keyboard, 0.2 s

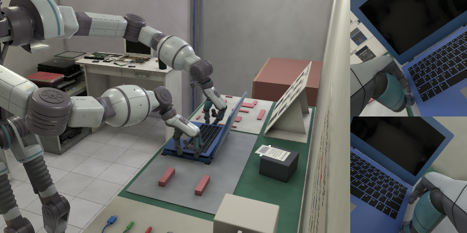R 44 710 1208, 0 100 -2, 92 -1 -39, 31, tips 21 23 153, 22 93 154, 8 54 93. L 160 708 1492, -23 97 10, -90 -25 36, 0, tips 21 -46 153, 24 -75 156, 8 -54 91. Base. Camera 754, -1 41 91, 100 1 0

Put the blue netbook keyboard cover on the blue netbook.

R> f3 x8 thumb -4 6 0 index 1 -6 0 middle 0 -1 -4 L> d1 f3
